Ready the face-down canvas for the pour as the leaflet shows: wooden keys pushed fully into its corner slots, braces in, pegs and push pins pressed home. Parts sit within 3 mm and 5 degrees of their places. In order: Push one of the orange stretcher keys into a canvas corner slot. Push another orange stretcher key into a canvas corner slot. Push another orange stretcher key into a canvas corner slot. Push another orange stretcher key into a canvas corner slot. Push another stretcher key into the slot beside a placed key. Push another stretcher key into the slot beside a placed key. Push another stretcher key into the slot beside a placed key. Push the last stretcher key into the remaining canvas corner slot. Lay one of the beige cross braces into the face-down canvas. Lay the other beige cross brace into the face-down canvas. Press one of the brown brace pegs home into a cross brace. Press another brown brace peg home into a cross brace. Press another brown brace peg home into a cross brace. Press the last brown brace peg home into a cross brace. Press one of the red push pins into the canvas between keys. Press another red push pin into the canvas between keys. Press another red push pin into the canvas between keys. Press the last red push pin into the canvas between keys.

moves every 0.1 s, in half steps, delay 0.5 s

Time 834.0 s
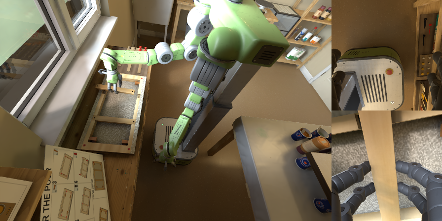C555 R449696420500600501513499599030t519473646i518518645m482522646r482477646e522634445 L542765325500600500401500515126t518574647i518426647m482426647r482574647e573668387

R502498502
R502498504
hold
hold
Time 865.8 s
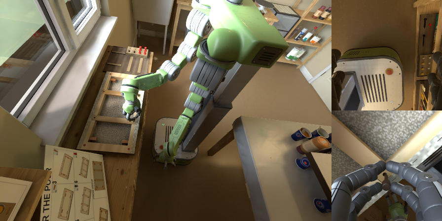C555 R483694369500600501573500569000t519493646i518506645m482512647r482486646e533647425 L542765325500600500401500515126t518574647i518426647m482426647r482574647e573669387

R502506502
R502504502
hold
hold
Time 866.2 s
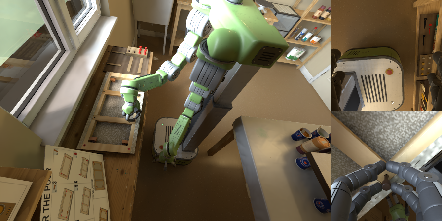C555 R483696369500600501573500569000t519493646i518506645m482512647r482486646e533648425 L542765325500600500401500515126t518574647i518426647m482426647r482574647e573669387

Rr500505499
Rt500499500i500501500m500497499r500503499
Rt500493501i500507501m500502500r500499500
Rt500490501i500512501m500506500r500496500
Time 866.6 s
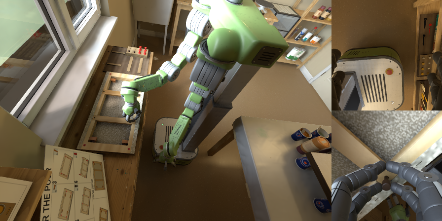C555 R483697369500600501573500569000t519493646i518506645m482512647r482486646e533649425 L542765325500600500401500515126t518574647i518426647m482426647r482574647e573669387

Rt500491500m500506500
hold
Rm500502500
hold
R500496502
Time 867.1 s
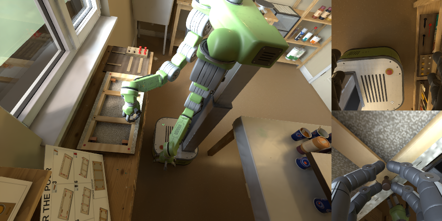C555 R483697369500600501573500569009t519486647i518512646m482514647r482484646e533649425 L542765325500600500401500515126t518574647i518426647m482426647r482574647e573669387

R500490502
R500484502
R500482502
R500484502
R502490502
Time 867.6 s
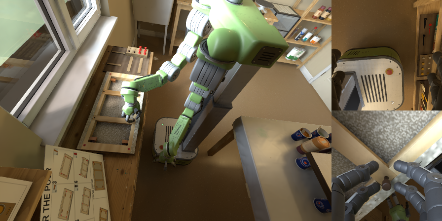C555 R483697369500600501573500569020t519482646i518518647m482519647r482482646e533649425 L542765325500600500401500515126t518574647i518426647m482426647r482574647e573669387

R502496502
hold
Rt500502500i500497500m500497500r500502500
Rt500504500i500495500m500495500r500505500
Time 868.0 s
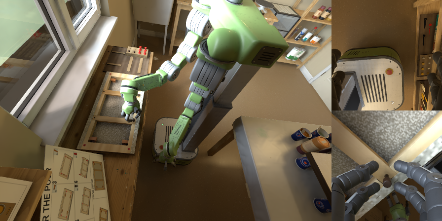C555 R482694369500600501573500569020t519482646i518518647m482519647r482482646e533647425 L542765325500600500401500515126t518574647i518426647m482426647r482574647e573669387

Ri500495500m500495500
Rt500504500i500495500m500495500r500505500
Rt500504500i500495500m500495500r500505500
Rt500504500i500495500m500495500r500505500
Rt500504500i500495500m500495500r500505500
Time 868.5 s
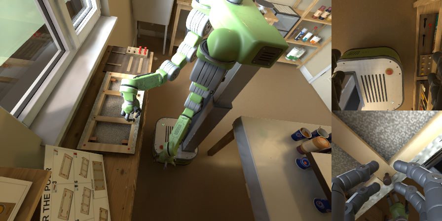C555 R482693369500600501573500569016t519483646i518516647m482516647r482483646e533647425 L542765325500600500401500515126t518574647i518426647m482426647r482574647e573669387

Rt500504500i500495500m500495500r500505500
Rt500504500i500495500m500495500r500505500
Rt500504501r500504500
Rt500501500i500498499m500498499r500502499
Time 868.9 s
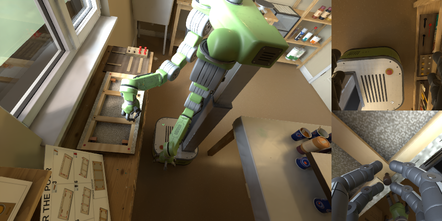C555 R482693369500600501573500569006t519489646i518510647m482511647r482489647e533647425 L542765325500600500401500515126t518574647i518426647m482426647r482574647e573669387

R502506502t500507497i500489495m500489495r500511495
R502512502t500504498i500492497m500492497r500508497
R502516502
R502520504
R500518502
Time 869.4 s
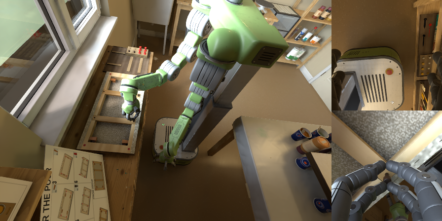C555 R482693369500600501573500569000t519493647i518506648m482507647r482493647e533647425 L542765325500600500401500515126t518574647i518426647m482426647r482574647e573669387

R502516504i500494497m500494497r500506497
R502518504
R502520504
R502520504t500503498i500495497r500505498
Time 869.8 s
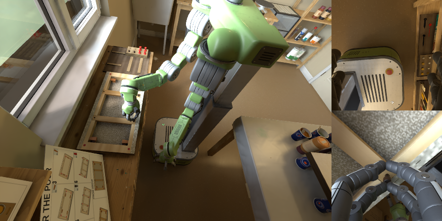C555 R482695369500600500573500569000t519493647i518505647m482506647r482494647e533648425 L542765325500600500401500515126t518574647i518426647m482426647r482574647e573669387

R502518504m500495498
hold
Ri500495498
hold
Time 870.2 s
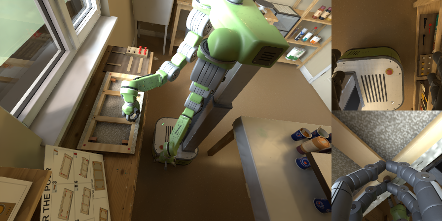C555 R482697369500600500573500569000t519493647i518505647m482506646r482494646e533649425 L542765325500600500401500515126t518574647i518426647m482426647r482574647e573669387

Rr500504499
R502508504t500503499m500496499
R502494506
R502482510t500502499i500496498r500503499
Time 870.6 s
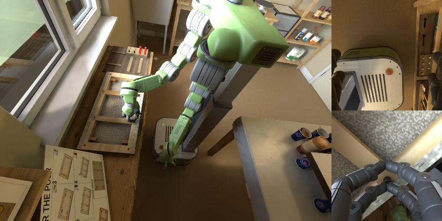C555 R482698369500600500573500569000t519493646i518505646m482506646r482494646e533649425 L542765325500600500401500515126t518574647i518426647m482426647r482574647e573669387

R497478526t500499499i500501499m500501499r500499499
R492486550500502500500t500492500i500509500m500509500r500490500
R488494578500504500500t500488500i500515500m500515500r500485500
R485496598502504500500
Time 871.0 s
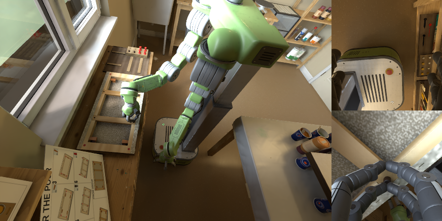C555 R482697369500600501573500569000t519493646i518505647m482507646r482494646e533649425 L542765325500600500401500515126t518574647i518426647m482426647r482574647e573669387

R483496607502504500500
R481496607502506500500m500502500r500498500
R483496607i500501500
R485496606502504498500
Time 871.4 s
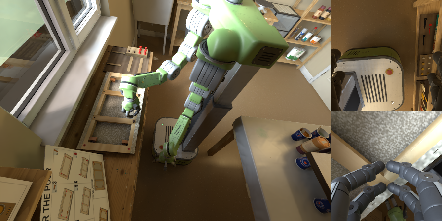C555 R480695379499600500574500567011t519485646i518512646m482513646r482486646e534650432 L542765325500600500401500515126t518574647i518426647m482426647r482574647e573669387

R485496606500506498500i500499500r500501500
R485496606500506500500m500499500
R485496608502504500500t500501500
R485496608502504500500m500499500r500501500
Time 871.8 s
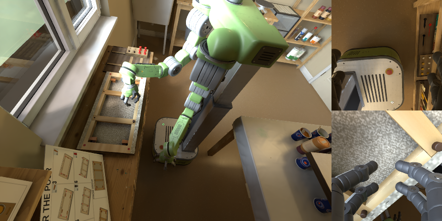C555 R476694403499600500576500565024t519480646i518520646m482521646r482479646e539652443 L542765325500600500401500515126t518574647i518426647m482426647r482574647e573669387

R485496606502506500500
R487496606
R487496606502504500500
R487496606502506500500
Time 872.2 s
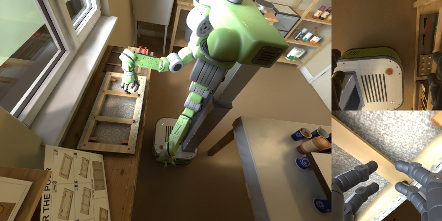C555 R473693426500600500578500562023t519480646i518519646m482520646r482480646e542651452 L542765325500600500401500515126t518574647i518426647m482426647r482574647e573669387

R489496608502506500500
R489496608502504500500
R491496606502504500500
R491496606502504502500
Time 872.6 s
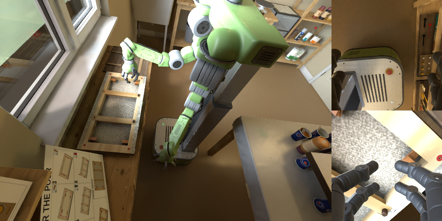C555 R469692449500600500581500559022t519481646i518519646m482520646r482481646e543650458 L542765325500600500401500515126t518574647i518426647m482426647r482574647e573669387

R491494608502506502500
R491494606502506500500
R493496606502504500500
R493496606502504500500
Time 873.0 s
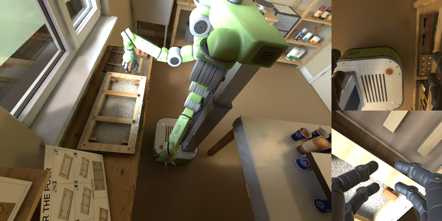C555 R467692473500600499583500556022t519481646i518519646m482520646r482481646e541648464 L542765325500600500401500515126t518574647i518426647m482426647r482574647e573669387

R493494606502504500500
R495494606502506502500
R495494606502506502500
R495494604502504502500
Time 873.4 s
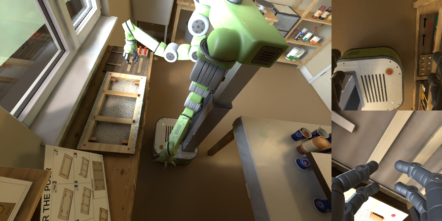C555 R465691500500600499585500553022t519481646i518519646m482520646r482481646e535646472 L542765325500600500401500515126t518574647i518426647m482426647r482574647e573669387

R497494602502504502500
R497494592502504502500
R498494564
R499496534502502500500
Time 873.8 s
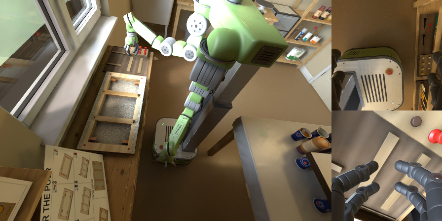C555 R463690521500600499587500549022t519481646i518519646m482520646r482481646e528642482 L542765325500600500401500515126t518574647i518426647m482426647r482574647e573669387

R500496512
hold
hold
hold
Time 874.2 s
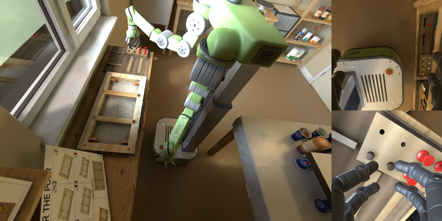C555 R463689541500600499588500547022t519481646i518519646m482520646r482481646e523637493 L542765325500600500401500515126t518574647i518426647m482426647r482574647e573669387

hold
hold
hold
R502498496
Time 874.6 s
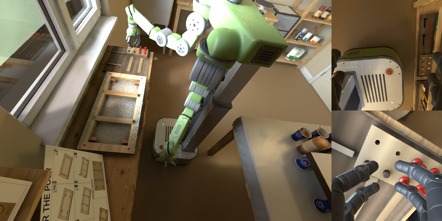C555 R463689542500600500588500547022t519481646i518519646m482520646r482481646e522637494 L542765325500600500401500515126t518574647i518426647m482426647r482574647e573669387

hold
R502498496
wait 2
R502506498
R502516498
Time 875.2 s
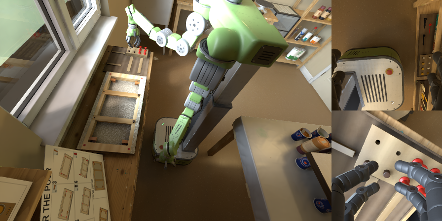C555 R463689542500600500588500547022t519481646i518519646m482520646r482481646e522637494 L542765325500600500401500515126t518574647i518426647m482426647r482574647e573669387

R502534498
R502546500
R502540498
R502522498
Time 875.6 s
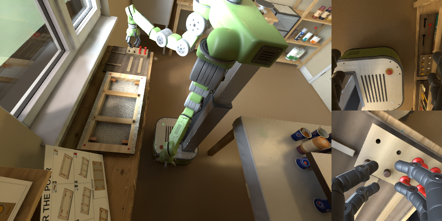C555 R463689541500600500588500547022t519481646i518519646m482520646r482481646e522637494 L542765325500600500401500515126t518574647i518426647m482426647r482574647e573669387

R502510498
hold
hold
Rt500502500i500498500m500498500r500502500
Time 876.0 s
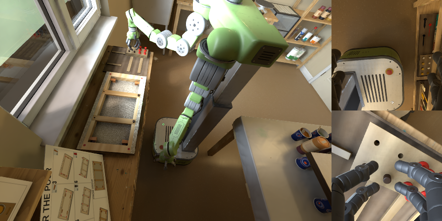C555 R463698541501600500588500547022t519481646i518519646m482520646r482481646e523641494 L542765325500600500401500515126t518574647i518426647m482426647r482574647e573669387

Rt500504500i500496500m500496500r500504500
Ri500496500
Rt500504500i500495500m500496500r500504500
Rt500504500i500495500m500496500r500504500
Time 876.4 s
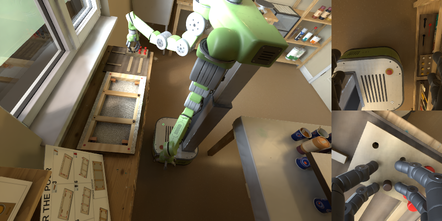C555 R463700541500600500588500547022t519481646i518519646m482519646r482481646e523642494 L542765325500600500401500515126t518574647i518426647m482426647r482574647e573669387

Rt500504500i500495500m500496500r500504500
Rt500504500i500495500m500499500r500499500
Rt500504500i500495500m500501500r500499500
Rt500504500i500495500
Rt500504500i500495500
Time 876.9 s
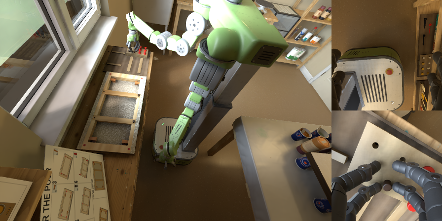C555 R463700541500600500588500547012t519486646i518514646m482515646r482485646e523642494 L542765325500600500401500515126t518574647i518426647m482426647r482574647e573669387

Rt500504500i500496500
Rt500502499i500496498m500495498r500505498
Rt500503498i500494497m500493498r500507498
Rt500503500i500497499m500499500r500501500
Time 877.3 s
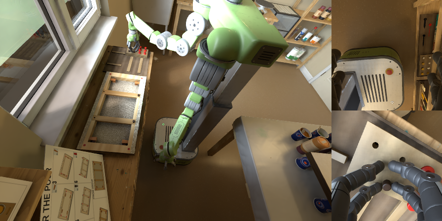C555 R463700541500600500588500547001t519491646i518509647m482515647r482485647e523642494 L542765325500600500401500515126t518574647i518426647m482426647r482574647e573669387

Rt500504499i500494498m500496499r500504499
hold
Rt500508496i500487494m500489496r500511496
R502496498t500513493i500480490m500482492r500518492
R502488498t500513493i500479489m500481491r500519491
R502478498i500480489
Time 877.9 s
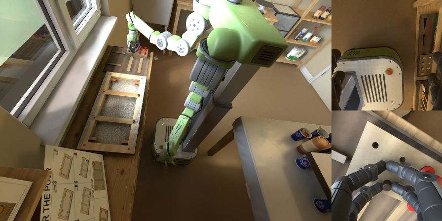C555 R463700541500600500588500547000t519494647i518506647m482514646r482486646e523642494 L542765325500600500401500515126t518574647i518426647m482426647r482574647e573669387

R502456498m500482492
R500436496
R495436482500504500500
R491448462500508500500t500506497i500489495m500491497r500509497
R484470434500514500500t500501499i500496498m500497499r500502499
R475490411500520500500m500497499
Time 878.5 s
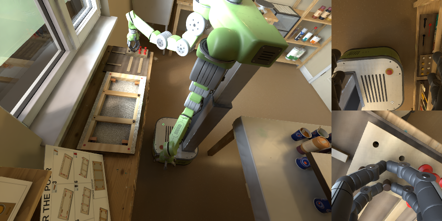C555 R463695541500600500588500547000t519495646i518505647m482513646r482487646e523640494 L542765325500600500401500515126t518574647i518426647m482426647r482574647e573669387

R471500401500522500500i500497498r500503499
R471502399498522498500
R471504397498522498500
R471504399498522500500
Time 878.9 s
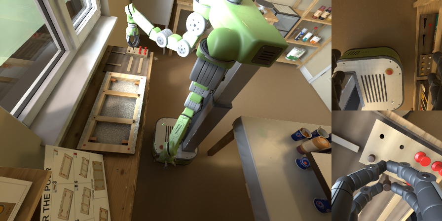C555 R461684536499600501590500543000t519494646i518505647m482513646r482487646e523637490 L542765325500600500401500515126t518574647i518426647m482426647r482574647e573669387

R473504399500522500500t500502499
R473502397500522500500
R473504399498522500500
R471504399498524502500
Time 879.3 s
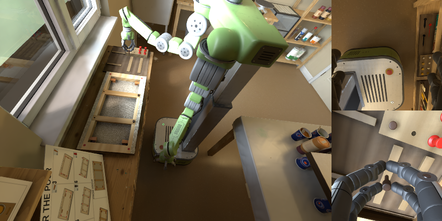C555 R454685514500600501596500527000t519493646i518506646m482513646r482486646e522640480 L542765325500600500401500515126t518574647i518426647m482426647r482574647e573669387

R471504399498522502500
R471504399498522500500
R471502399500522500500
R473502399500522500500
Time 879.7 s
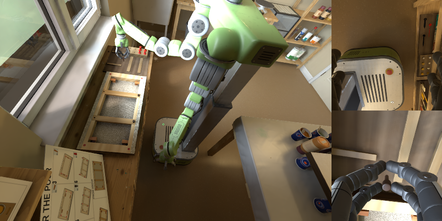C555 R448686492500600501599500510000t519493646i518506646m482513646r482486646e519643471 L542765325500600500401500515126t518574647i518426647m482426647r482574647e573669387

R473502399498522502500
R473504401498522502500
R471502401498522502500
R471502401498522502500
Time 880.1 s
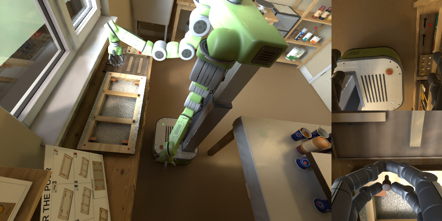C555 R440687466501600501600500491000t519493646i518506646m482513646r482486646e514644463 L542765325500600500401500515126t518574647i518426647m482426647r482574647e573669387

R473504405500522502500
R477506415500520500500
R484514440498514502500
R493522468498508502500
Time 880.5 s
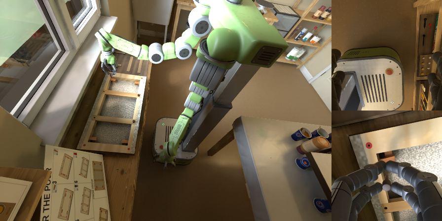C555 R433688444500600501597500474000t519493646i518506646m482513646r482486646e508642453 L542765325500600500401500515126t518574647i518426647m482426647r482574647e573669387

R498516490
hold
hold
hold
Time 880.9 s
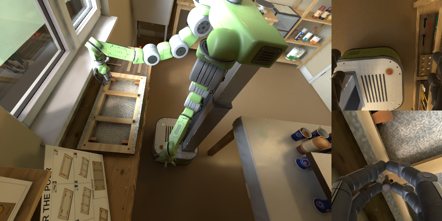C555 R428690427501600501592499461000t519493646i518506646m482513646r482486646e502638444 L542765325500600500401500515126t518574647i518426647m482426647r482574647e573669387

hold
hold
R502498504
hold
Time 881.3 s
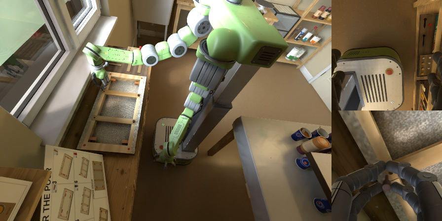C555 R428693424500600500591500459000t519493646i518506646m482513646r482486646e501639444 L542765325500600500401500515126t518574647i518426647m482426647r482574647e573669387

hold
hold
R508500500
R512502498
R514504496
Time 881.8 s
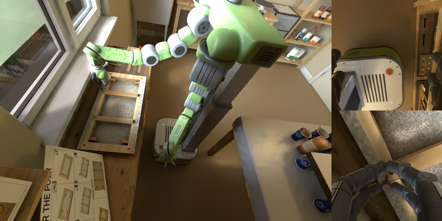C555 R428693424500600500591500459000t519493646i518506646m482513646r482486646e502639444 L542765325500600500401500515126t518574647i518426647m482426647r482574647e573669387

R512502496
R508504498
R504508500
R502508502
R502508502
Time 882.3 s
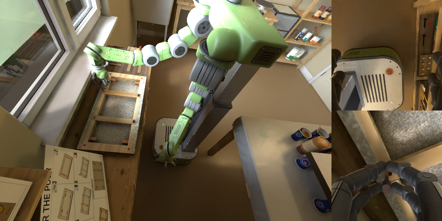C555 R429693424500600500591500459000t519493646i518506646m482513646r482486646e503640444 L542765325500600500401500515126t518574647i518426647m482426647r482574647e573669387

R502508502
R502508502
hold
R502500500
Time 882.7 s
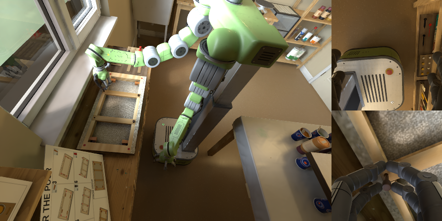C555 R430695424500600500591500459000t519493646i518506646m482513646r482486646e504641444 L542765325500600500401500515126t518574647i518426647m482426647r482574647e573669387

hold
hold
Rt500502499
Rt500498499i500501499m500499499r500502499
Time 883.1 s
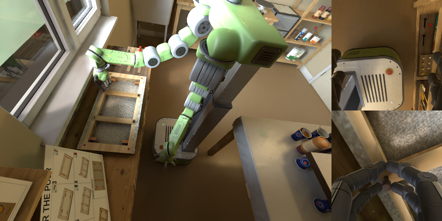C555 R430697424500600500591500459000t519493646i518506646m482513646r482486646e504642444 L542765325500600500401500515126t518574647i518426647m482426647r482574647e573669387

Rt500491500i500509500m500502500r500499500
Rt500488500i500514500m500505500r500496500
Ri500512501
hold
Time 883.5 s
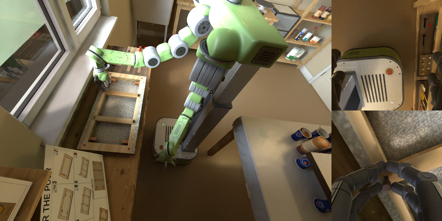C555 R430697424500600500591500459000t519493646i518506646m482513646r482486646e504642444 L542765325500600500401500515126t518574647i518426647m482426647r482574647e573669387

hold
R502490502
R502484502
R502482502
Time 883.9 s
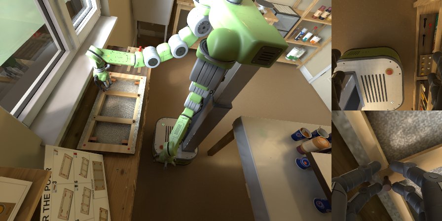C555 R430697424500600500591500459019t519482646i518517646m482517646r482483646e504642444 L542765325500600500401500515126t518574647i518426647m482426647r482574647e573669387

R502482502t500501500i500499500
hold
hold
R502498500
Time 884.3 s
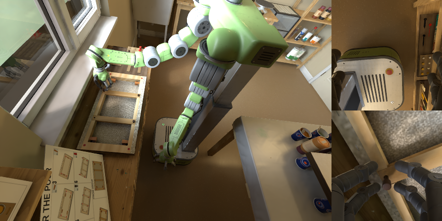C555 R430695424500600500591500459023t519480646i518519647m482518646r482482646e504641444 L542765325500600500401500515126t518574647i518426647m482426647r482574647e573669387

Rt500501500i500497500m500498500r500502500
Rt500503500i500495500m500496500r500504500
R502498502i500495500
Rt500503501i500495500m500496500r500504500
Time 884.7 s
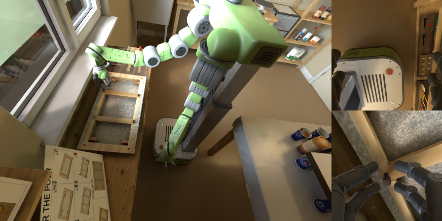C555 R430693424500600500591500459021t519481646i518519647m482518646r482482646e504641444 L542765325500600500401500515126t518574647i518426647m482426647r482574647e573669387

Rt500503501i500495500m500496500r500504500
Rt500504500i500495500m500496500r500504500
Rt500505500i500495500m500496500r500504500
Rt500505500i500495500m500496500r500504500
Rt500505500i500495500m500496500r500504500
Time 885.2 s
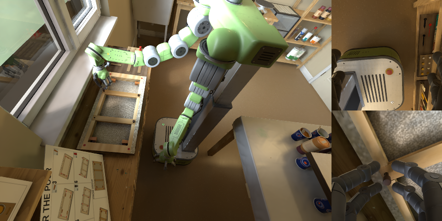C555 R430693424500600500591500459012t519485646i518513647m482514646r482486646e504641444 L542765325500600500401500515126t518574647i518426647m482426647r482574647e573669387

Rt500505500m500496500r500504500
R502500500t500505500m500496500r500505500
R502506500t500503499i500495498m500497499r500504499
R502512502t500505498i500492497m500494498r500506498
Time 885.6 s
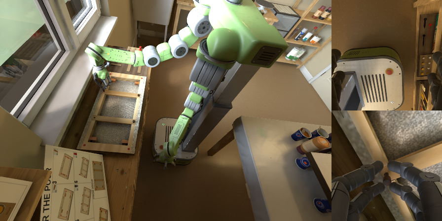C555 R430693424500600500591500459000t519491647i518507647m482509646r482491646e504641444 L542765325500600500401500515126t518574647i518426647m482426647r482574647e573669387

R502516502
R504520502r500505498
R502518502
R502516502
